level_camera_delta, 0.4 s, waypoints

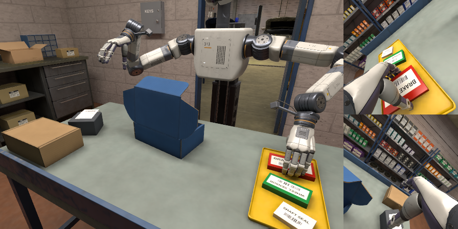R -246 136 876, -18 93 -33, -44 -38 -81, 96, tips 15 -12 123, 21 105 124, 4 106 126, -12 107 122, -28 105 102. L 393 430 556, -4 100 2, 51 0 86, 82, tips 16 5 125, 21 -92 126, 4 -91 125, -13 -90 121, -28 -89 109. Base. Camera 450, 0 40 92, 100 1 0

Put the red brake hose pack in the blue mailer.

R500500500t500500500i500500500m500500500r500499500l500500500 L499455500500500500485t499489502i500504500m500504500r500503500l500500500 B500500500
